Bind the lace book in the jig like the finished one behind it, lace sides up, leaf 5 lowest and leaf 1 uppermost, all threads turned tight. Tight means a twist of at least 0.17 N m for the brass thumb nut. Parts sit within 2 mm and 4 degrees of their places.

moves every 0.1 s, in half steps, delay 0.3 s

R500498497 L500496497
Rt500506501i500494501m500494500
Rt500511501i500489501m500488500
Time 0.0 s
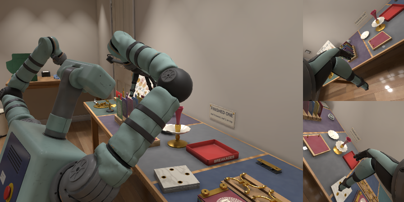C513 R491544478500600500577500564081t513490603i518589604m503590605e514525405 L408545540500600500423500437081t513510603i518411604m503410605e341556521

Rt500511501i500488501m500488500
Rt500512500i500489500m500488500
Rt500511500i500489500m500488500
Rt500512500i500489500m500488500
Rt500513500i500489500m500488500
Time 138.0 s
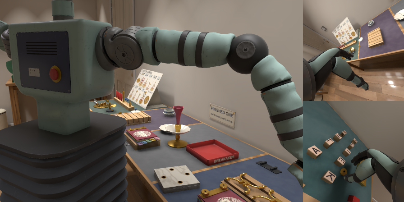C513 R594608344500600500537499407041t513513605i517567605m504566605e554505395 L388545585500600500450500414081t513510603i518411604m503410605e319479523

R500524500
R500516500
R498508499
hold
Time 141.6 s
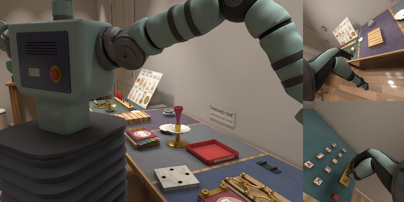C513 R594575344500600500537500407018t513523604i518555605m503554605e544474388 L388545585500600500450500413081t513510603i518411604m503410605e319479523

R499468502
R500488500
hold
hold
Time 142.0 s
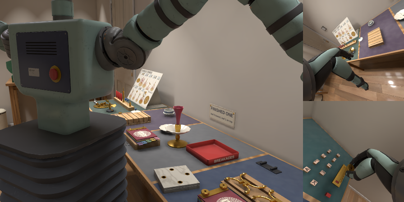C513 R594555344500600500537500407018t514524604i517555605m503553605e534462385 L388545585500600500450500413081t513510603i518411604m503410605e320479523

R488496508
R474496517
R472496520
R473496519t500513496
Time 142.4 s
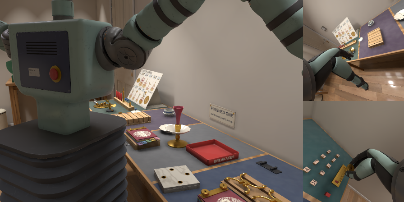C513 R594554344500600500537500407018t514524604i517555605m503553605e533460385 L388545585500600500450500414081t513510603i518411604m503410605e319479523

R484496512
R493498505
hold
hold
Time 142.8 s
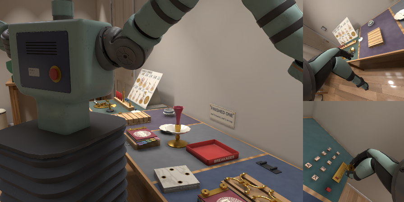C513 R588554347500600500537500407018t514524604i517555605m503553605e530457385 L388545585500600500450500413081t513510603i518411604m503410605e319479523

hold
B502504500
B506511500
B511519500
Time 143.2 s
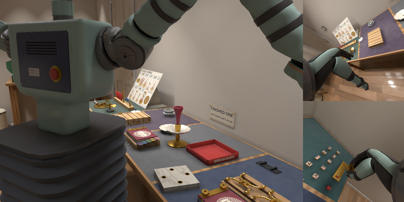C513 R588554348500600500537500407018t513524604i517555605m503554605e530457386 L388545585500600500450500413081t513510603i518411604m503410605e319479523

B516526500
B520533501
B523540501
B526545500
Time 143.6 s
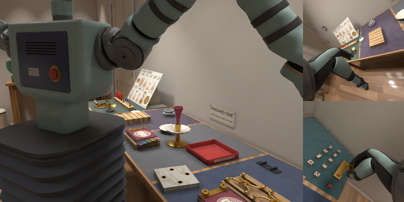C513 R586555351499600501537501407018t513524604i517555605m503554605e527456390 L386544588500600501450501413081t513510603i518411604m503410605e317479527

B529550500
B531554501
B532557501
B533558501
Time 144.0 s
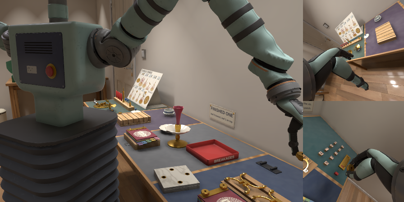C513 R575554370500600500537500407018t513524604i517555605m503554605e517456407 L375545606500600500450500413081t513510603i518411604m503410605e307479544

B534559501
B535559500
R500498500 B534558500
B532555501
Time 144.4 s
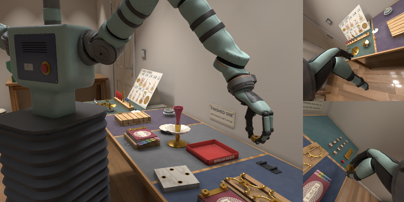C513 R561554394500600500538500407018t513524604i517555605m503554605e503457432 L360545631500600501450500413081t513510603i518411604m503410605e292479568

Rt501512497m500496498 B530552501
B528548500
B524542500
Rt501511498i500492498 B521536501
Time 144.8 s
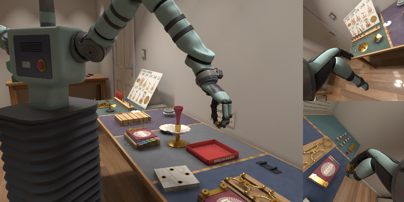C513 R546554421500600500538500407018t513524604i517555605m503554605e489457458 L345545657500600500450500413081t513510603i518411604m503410605e277479594

Rt500509498i500494498m501498499 B518530501
B514523500
B509516500
B504508500
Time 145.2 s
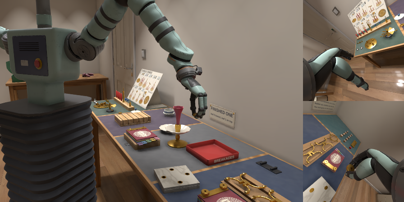C513 R535553441500600500538500408018t513523604i517554605m503553605e478457477 L333545676500600500450500413081t513510603i518411604m503410605e266479613

hold
hold
hold
hold
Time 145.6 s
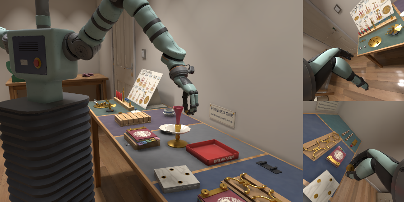C513 R530553448500600500538500408019t512523605i517555605m504554605e473457485 L329545684500600500450500413081t513510603i518411604m503410605e261479620

hold
R496494510
R493500523t502509498
R490506542500498500500
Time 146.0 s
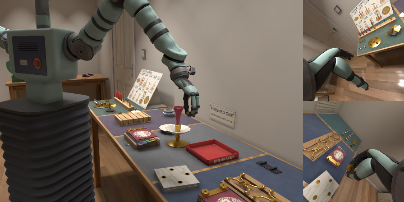C513 R531555447499600500538501408019t512523605i517555605m504554605e473457485 L330545682500600501451500413081t513510603i518411604m503410605e261479620

R484514573500496500500
R477522599500494500500
R472526611500494500500
R470528614500494500500t501512497i500492498m500497499
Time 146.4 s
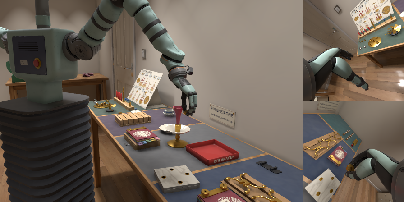C513 R530555452500600500539500408019t513523605i517555605m504554605e473456486 L329545683500600500450500413081t513510603i518411604m503410605e261479620

R468530613502494501500t501513497i500491498e517516502
R468532610502494501500t501514496m500496499e524526500
R465534607502494501500t501513496
R463536606502494501500i499490497
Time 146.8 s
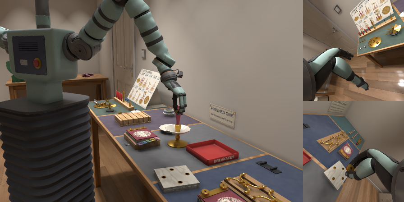C513 R524561475500600499543499410019t513523605i518555605m504554605e475455488 L330545683500600500450500413081t513510603i518411604m503410605e261479620

R462538605500494500500
R461540606501492498500t501510497i499491497
R459542605503494500500t501508498i499493498m500498499
R457544601502494501500
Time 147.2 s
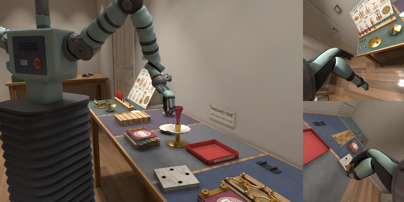C513 R516569499500600499547500412018t513524604i518555605m504554605e482463490 L329545683500600500450500413081t513510603i518411604m503410605e261479620

R456544599500494500500t501509498
R454546598500494500500
R453546597500494500500e537606564
R450548594500494500500
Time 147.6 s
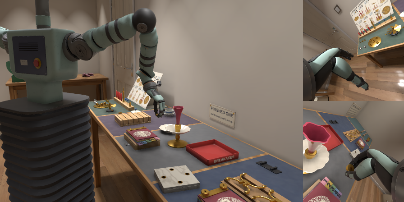C513 R506579523500600500551500414019t513523604i517555605m504553605e494481494 L330545683500600500450500413081t513510603i518411604m503410605e261479620

R450550594t500511497i500493498e521586592
R451548587502498501500t500512497i500492498m500497499e513564601
R461536569e506538587
R473522543501498498500t501513496i500491497e500522564
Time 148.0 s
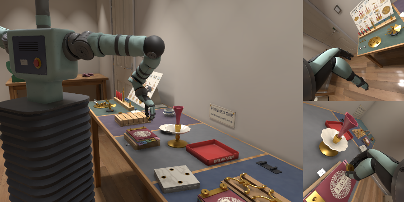C513 R496590544500600499555499417019t513523604i517555605m504553605e502505508 L330545683500600500450500413081t513510603i518411604m503410605e262478620

R486508519
R496500502502500501500
Rt501513497
hold
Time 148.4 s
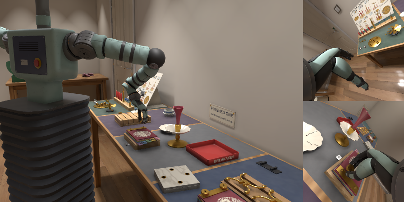C513 R487599560501600499556499417018t513523604i517555605m504553605e503515528 L330545683500600500450500413081t513510603i518411604m503410605e261479620

hold
R500498500
Re501492511
Re503476527
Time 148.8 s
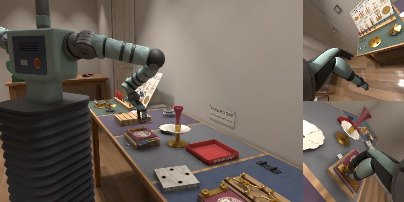C513 R486599560500600500556500417018t513523604i518554605m504553605e503516528 L329545683500600500450500413081t513510603i518411604m503410605e261479620

Re504462541
Re503458545
Re500460545
Re498458548
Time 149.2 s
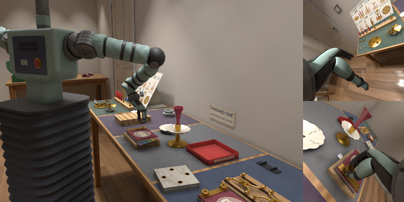C513 R486599560500600500557500418018t513523604i518554605m504553605e504513531 L330545683500600500450500413081t513510603i518411604m503410605e261479620

Re494458553
Re492468546
hold
hold
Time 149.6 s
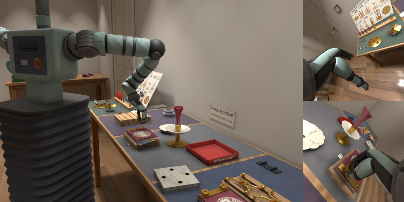C513 R486599560500600500557500418018t513523604i518554605m504553605e504504541 L330545683500600500450500413081t513510603i518411604m503410605e261479620

hold
R505504497
R510510498
R510510498501498498500
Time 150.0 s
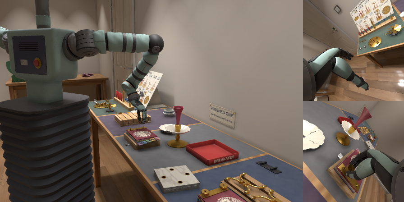C513 R486599560500600500556500417018t513523604i518554605m504553605e503499547 L329545683500600500450500413081t513510603i518411604m503410605e261479620

R507508498
R504504498
R501502498
R500502497
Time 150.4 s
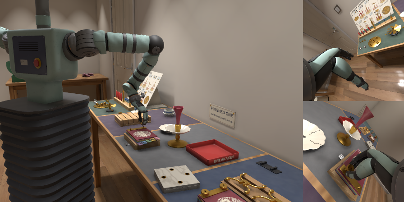C513 R488601560500600500557500418018t513523604i518554605m504553605e503501546 L329545683500600500450500413081t513510603i518411604m503410605e261479620

R498504499
R500504500
R501504498t502513496i499490497
R500504497
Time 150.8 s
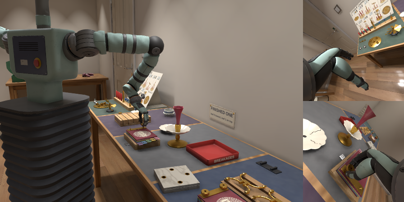C513 R489602560501600500557500418018t513523604i518554605m504553605e503502546 L329545683500600500450500413081t513510603i518411604m503410605e261479620

R500504497
hold
hold
R500500497502510501500t502516496i500489497m500496499
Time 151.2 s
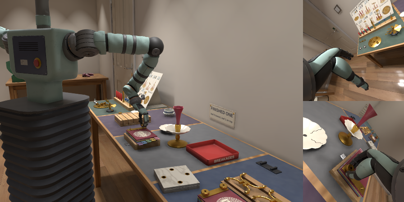C513 R489604561501600500557500418018t513523604i517554605m504553605e503503547 L329545683500600500450500413081t513510603i518411604m503410605e261479620

R500500497500522503500t502518494i500488496
R500500497499530502500i500487496m500495498
R500500497500538500500
R501500498500556500500t503518494
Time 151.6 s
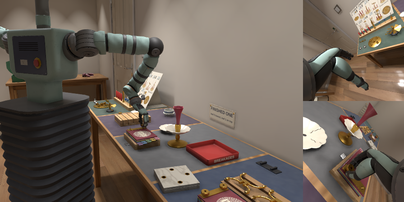C513 R489604561500600500555500416018t513523604i517554605m504553605e503503547 L329545683500600500450500413081t513510603i518411604m503410605e261479620

R501500498500574500500
R500500497502590501500
R501500498502600501500
R503500497500602500500
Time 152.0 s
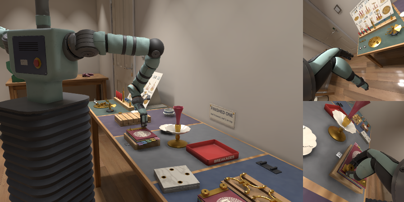C513 R488604561500600500526500404017t512524604i518554605m503552604e503505544 L329545683500600500450500413081t513510603i518411604m503410605e261479620

R503500497500604500500
R503500497502606501500
R503500497502604501500e499500441
R503500497500604500500
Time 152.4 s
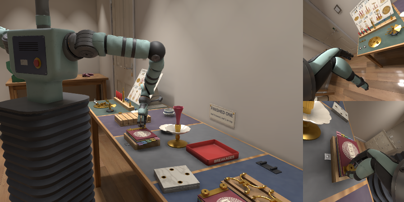C513 R488604561500600500456500410017t512524604i518554605m503552604e504508535 L329545683500600500450500413081t513510603i518411604m503410605e261479620

R503500497500604500500
R503500497502604501500
R501500496503604500500
R501500496501606498500
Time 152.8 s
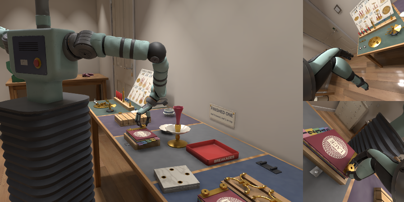C513 R489604561500600500405500468017t512524604i518554605m503552604e504508522 L329545683500600500450500413081t513510603i518411604m503410605e261479620

R503500497500606500500
R503500497502604501500
R501500496503604500500t505518495i498486495m501496499
R500500497500604500500
